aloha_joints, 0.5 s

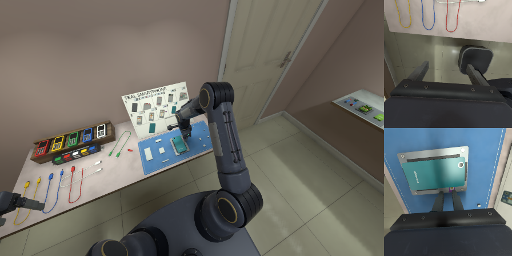R joints -7 53 -11 88 -18 41 -76, 528 -193 23, 0 0 -100, 100 1 0, 20. L joints 34 4 -3 102 -18 64 -30, 323 469 226, 0 0 -100, 0 -100 0, 96. Torso joints 528. Base. Head -24 50. Camera 43 -30 736, 59 -26 -76, -40 -92 0
[0.587, 0.071, -0.048, 1.772, -0.312, 1.109, -0.518, 0.87, -0.119, 0.916, -0.185, 1.541, -0.319, 0.714, -1.328, 0.18, 0.528, 0.000, 0.000, 0.000, -0.415, 0.870]

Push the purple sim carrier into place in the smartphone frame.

[0.587, 0.071, -0.048, 1.771, -0.312, 1.109, -0.517, 0.87, -0.134, 0.923, -0.184, 1.542, -0.318, 0.713, -1.311, 0.18, 0.528, 0.000, 0.000, 0.000, -0.414, 0.870]
